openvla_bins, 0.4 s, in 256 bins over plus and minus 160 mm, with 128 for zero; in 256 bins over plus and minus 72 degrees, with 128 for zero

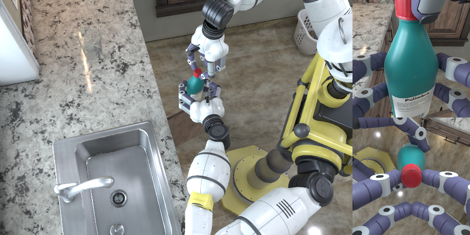R 122 -218 1362, -6 43 90, -58 -75 32, 28, tips 30 -26 234, 29 28 234, -29 10 228, -29 -10 228. L 90 -144 1467, -25 -67 70, 97 -19 16, 70, tips 29 49 234, 29 -47 233, -29 -50 233, -29 51 234. Camera 2199, 7 -43 -90

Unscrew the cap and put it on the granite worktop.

114 120 131 133 95 60 17 128 128 128 128 128 128 128 128 128 128 128 128 128 128 128 128 128 128 70 128 128 128 128 128 128 128 128 128 128 128 128
